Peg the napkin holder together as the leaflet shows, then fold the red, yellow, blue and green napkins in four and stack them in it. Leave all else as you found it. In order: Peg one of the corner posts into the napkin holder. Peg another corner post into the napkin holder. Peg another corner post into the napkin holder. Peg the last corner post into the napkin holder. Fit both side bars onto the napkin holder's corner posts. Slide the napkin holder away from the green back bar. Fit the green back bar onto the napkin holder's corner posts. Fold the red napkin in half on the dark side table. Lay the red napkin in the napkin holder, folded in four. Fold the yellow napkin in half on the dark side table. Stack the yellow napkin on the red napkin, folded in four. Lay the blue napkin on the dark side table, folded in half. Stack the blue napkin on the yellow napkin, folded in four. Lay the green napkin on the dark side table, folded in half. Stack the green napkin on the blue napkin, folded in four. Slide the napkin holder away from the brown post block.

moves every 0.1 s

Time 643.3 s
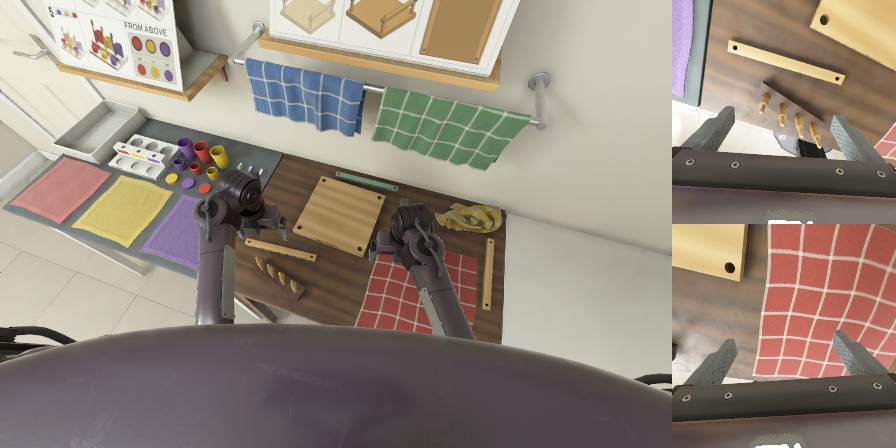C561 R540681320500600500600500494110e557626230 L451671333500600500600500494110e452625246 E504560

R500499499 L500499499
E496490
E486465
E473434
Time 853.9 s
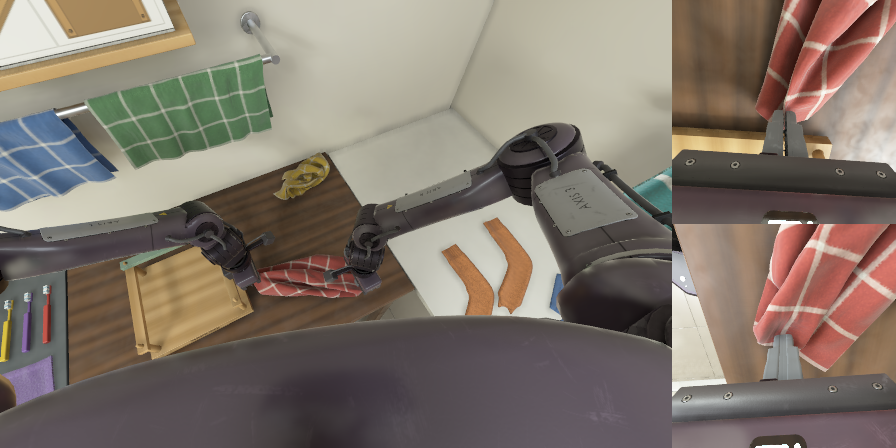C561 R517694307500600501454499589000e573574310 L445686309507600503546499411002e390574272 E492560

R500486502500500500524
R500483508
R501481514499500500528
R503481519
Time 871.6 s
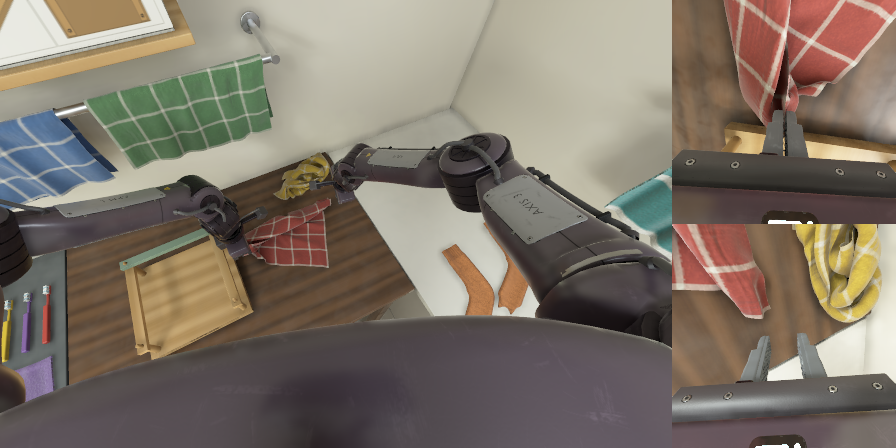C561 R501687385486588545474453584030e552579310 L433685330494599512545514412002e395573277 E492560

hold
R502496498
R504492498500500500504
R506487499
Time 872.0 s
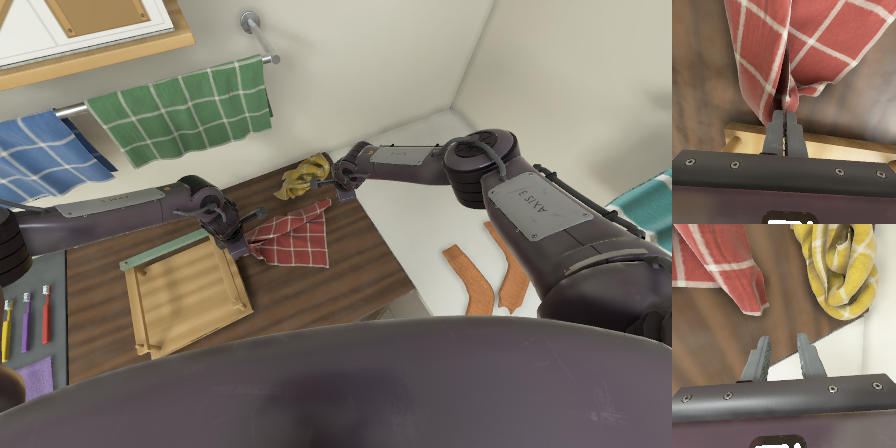C561 R502685385486588545474453584030e554577311 L434685330494599512545514412002e395573277 E492560

R505486498500500500507
R503487494497502500500
R499490487494504499500
R494495482491506499500
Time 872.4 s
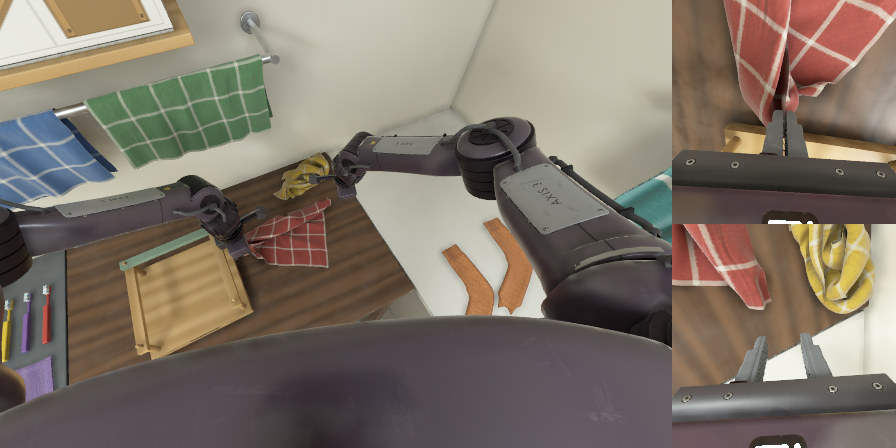C561 R502681382489591540477458588037e557574312 L433685330494599512545514412002e395573277 E492560

R489500477488508499500
R488503474487509498500
R488502474487509498503
R488502474487508498500
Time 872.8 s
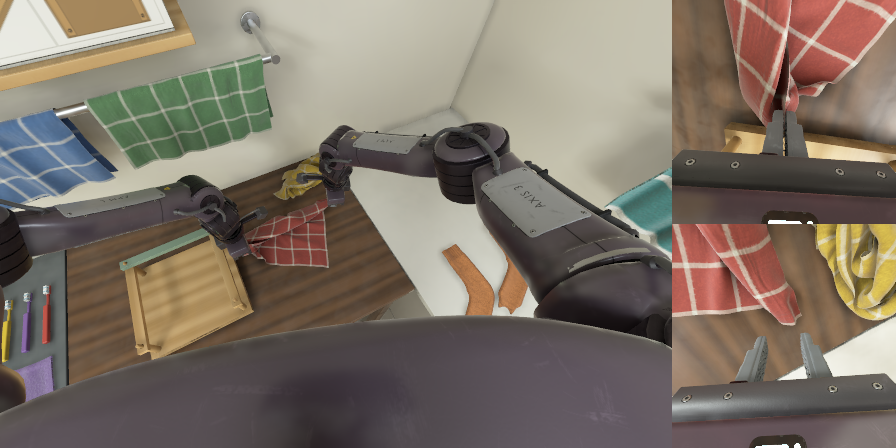C561 R497682371495597523488477597037e549575311 L434685330494599512545514412002e395573277 E492560

R488502474487508498500
R489501473487509498500
R489502475487508498500
R493507479490506498500e450511478
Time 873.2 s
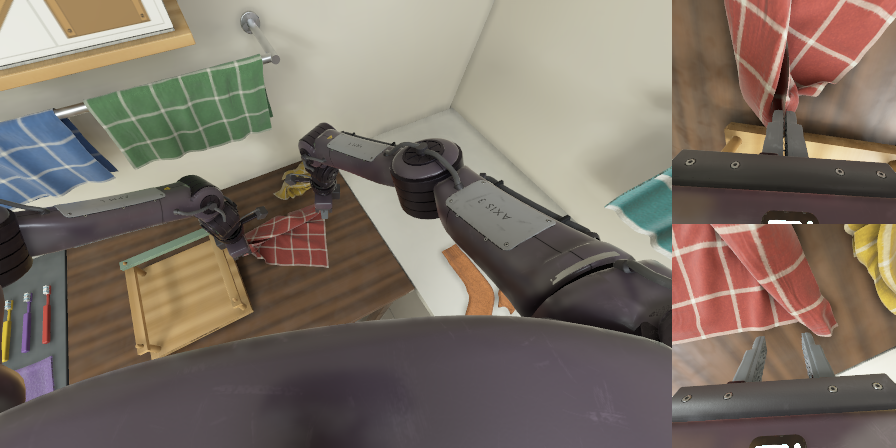C561 R491684361500600503500497600040e534578307 L434685330494599512545514412002e395573277 E492560

R496509485494504499500e456513474
R499510493e471513479
R500509497e487511486
R504508497
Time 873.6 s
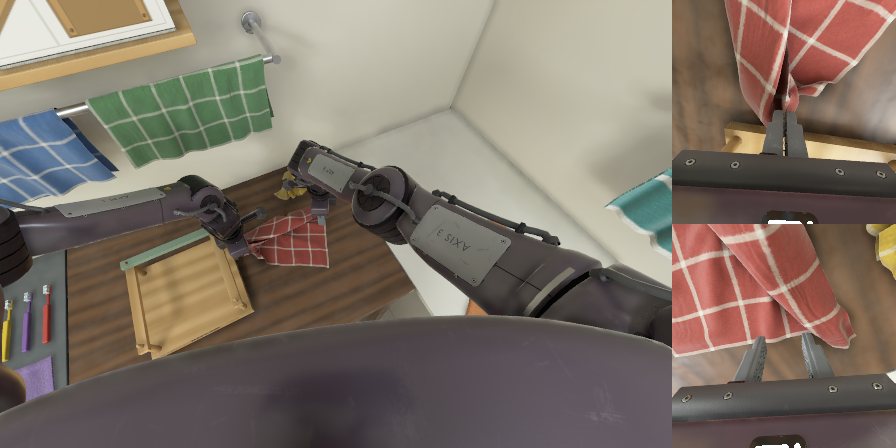C561 R490689359500600500502500600040e521583299 L434685330494599513545514412002e396573278 E492560

R504506497
hold
hold
hold
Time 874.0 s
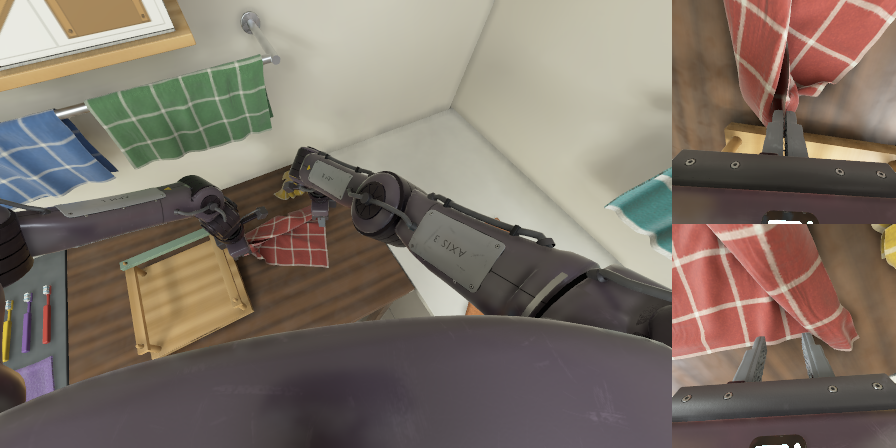C561 R490691359500600500502500600040e521584298 L434685330494599512545514412002e395573277 E492560

R503498497
hold
hold
R503497497e502500503 L501498499e501501503
Re503501506 Le500502502
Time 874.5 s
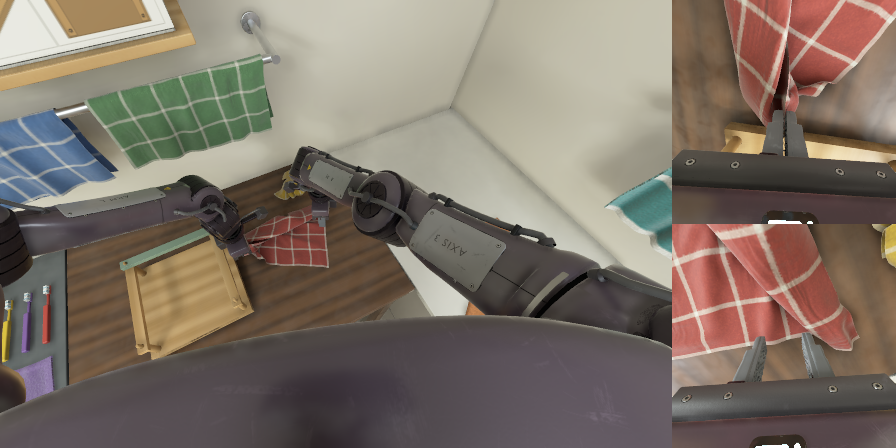C561 R490691359500600500502500600040e521584299 L434684330494599513545514412002e395572278 E492560

Re505502508 Le499505501
Re509501511 Le498507500
Re514500513 Le498507500
Re515500513 L501499499499500500500e499507501
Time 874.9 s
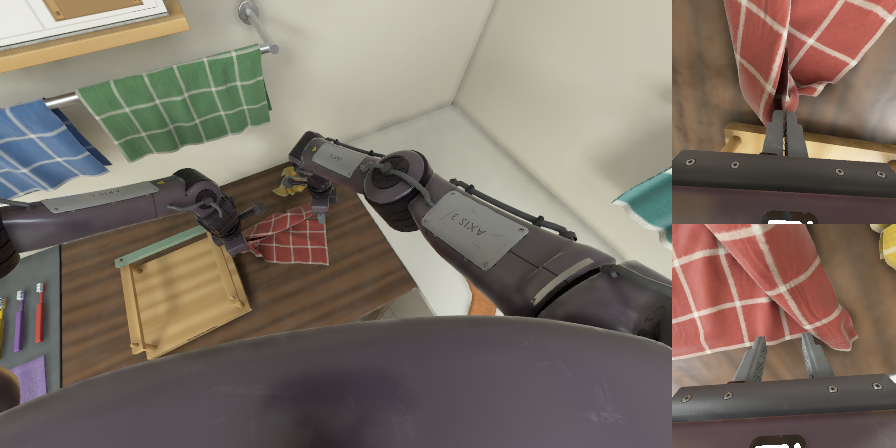C561 R490685359500600500502500600040e526579304 L434680330494599512545514412002e394570277 E492560

Re512502510 Le499507501
Re508504507 Le498507500
R502499497e505504504 Le499507500
Re502504502 Le499505501
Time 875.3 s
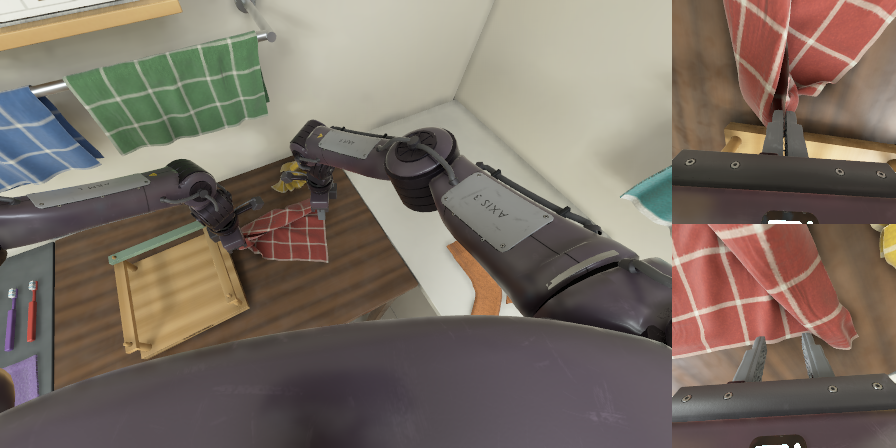C561 R490680359500600500502500600040e532574308 L434674330494599512545513412002e392567277 E492560

hold
L501500499
L501500499
hold
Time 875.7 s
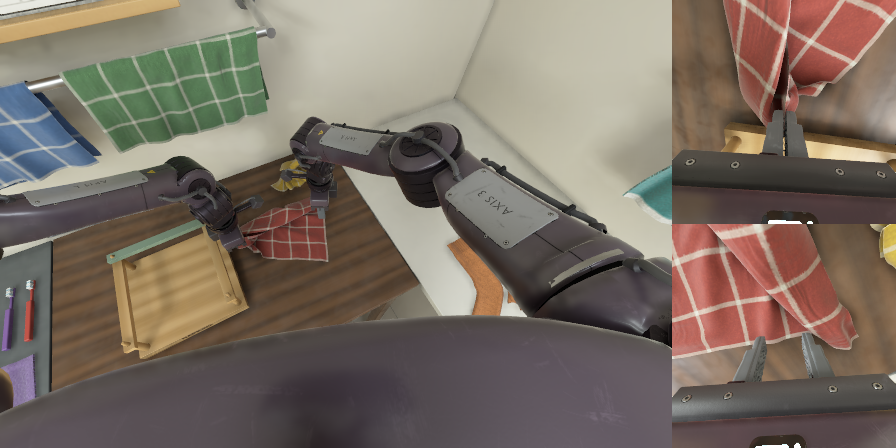C561 R490679359500600500502500600040e533573309 L434673330494599512545513412002e392566277 E492560

hold
R501499495500498500497
R501499492500495500500
R501500491500493500500
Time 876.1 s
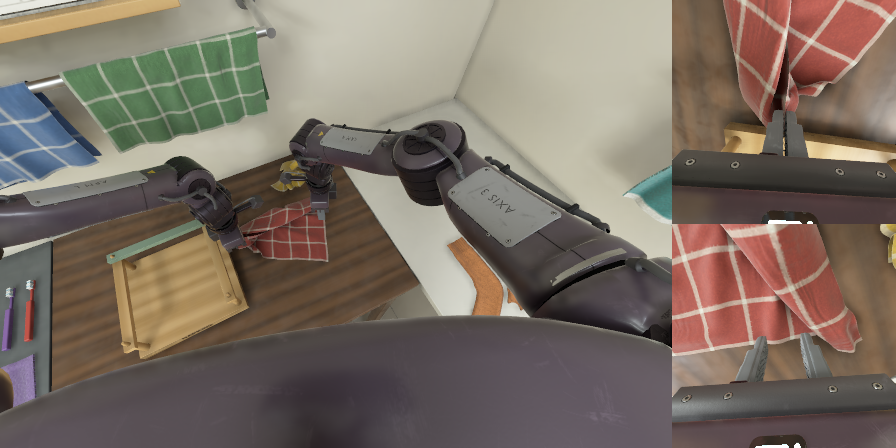C561 R490679357501600500497500600037e534573309 L434673330494599512545513412002e392566277 E492560

R500501490500491501495
R500503492
R501505496500498500500
R501507499
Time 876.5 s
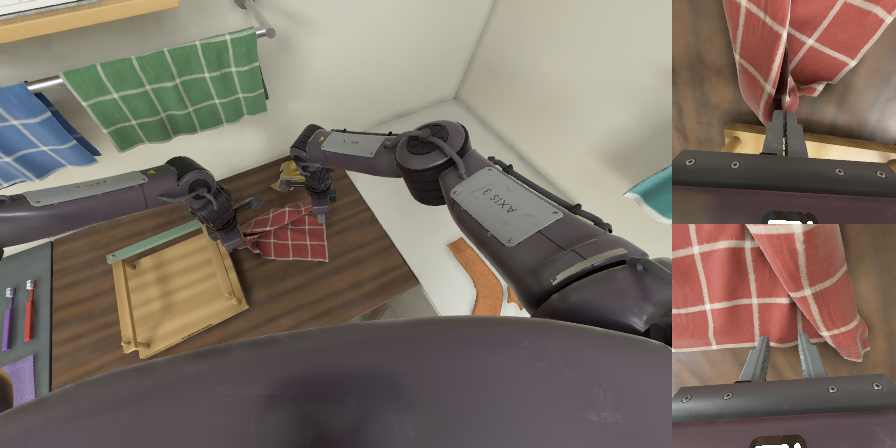C561 R489681355500600500490500599032e535573310 L434673330494599512545513412002e392566277 E492560

R501505502
R501503504
R501500506
R501499504
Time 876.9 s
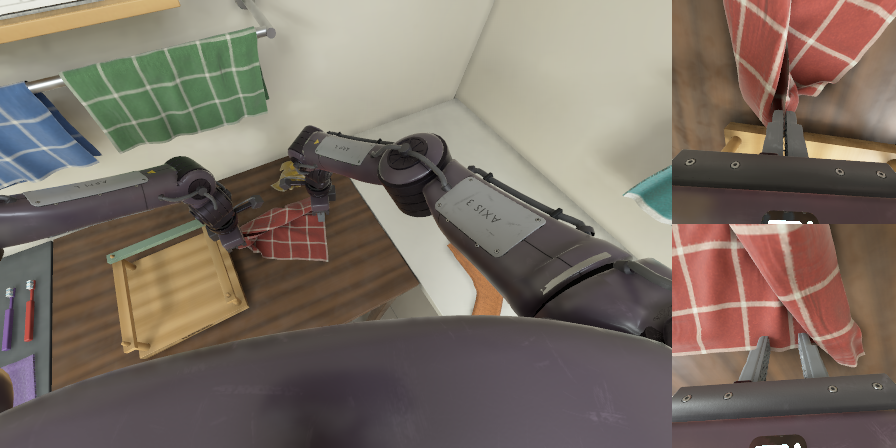C561 R489683358500600500490500600032e530576307 L434673330494599512545513412002e392566277 E492560

R502498501
R502498499
R502498498
hold
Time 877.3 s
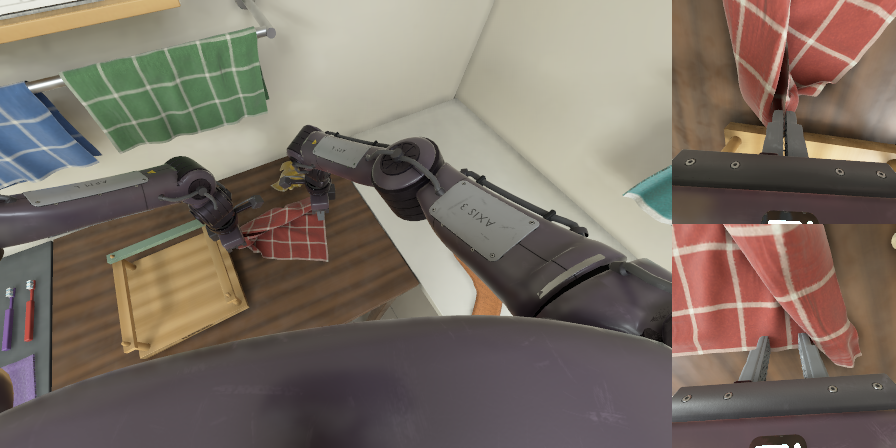C561 R489683359500600500490500599032e527576305 L434673330494599512545513412002e392566277 E492560

hold
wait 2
R504498496
hold
hold
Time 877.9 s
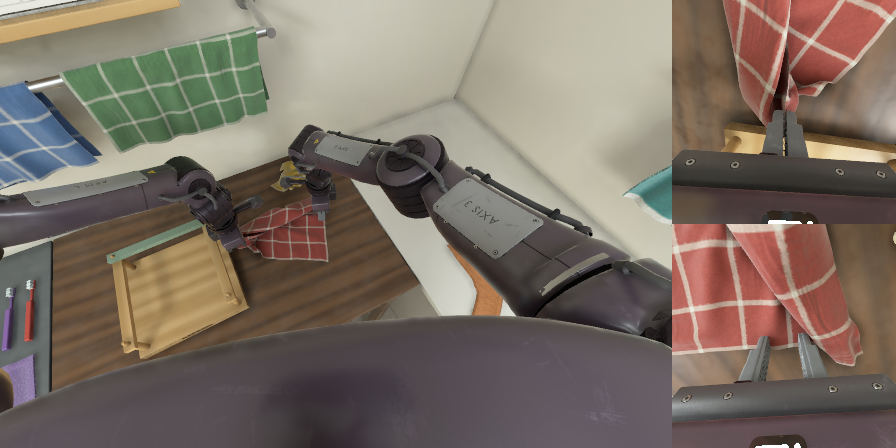C561 R489683359500600500490500600032e529576306 L434673330494599512545513412002e392566277 E492560

R502498497
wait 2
R502498498
R502498499
R502499499
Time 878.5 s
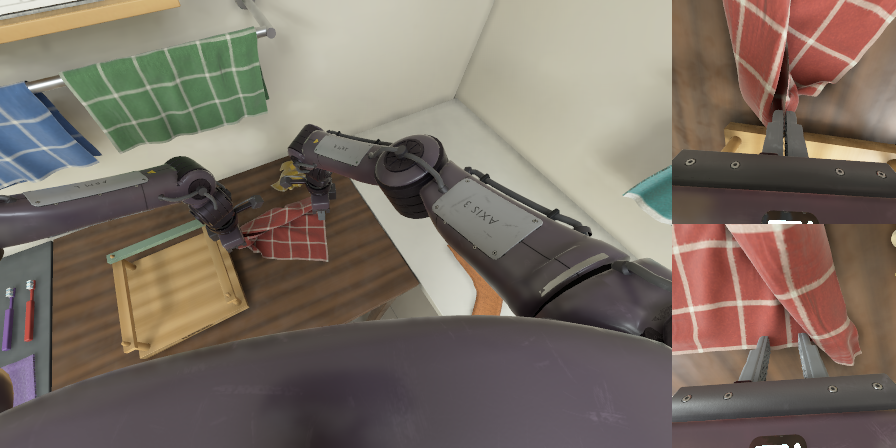C561 R489682359500600500490500600032e528576306 L434673330494599512545513412002e392566277 E492560

hold
hold
R503498497
hold
